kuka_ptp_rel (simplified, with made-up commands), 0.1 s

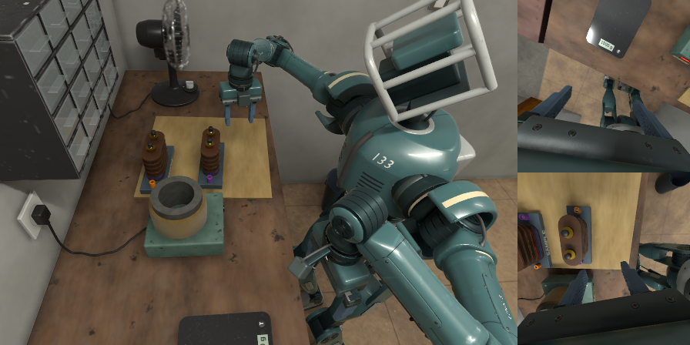R joints 93 71 -66 123 -74 112 145, 342 -303 1136, 1 -1 -100, -100 1 -1, 60. L joints 110 63 -76 122 -64 110 -114, 329 248 1178, 0 -1 -100, 0 -100 1, 110. Torso joints 439. Base. Camera 562 462 1747, -25 -64 -72, -95 30 6

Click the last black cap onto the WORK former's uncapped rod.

END
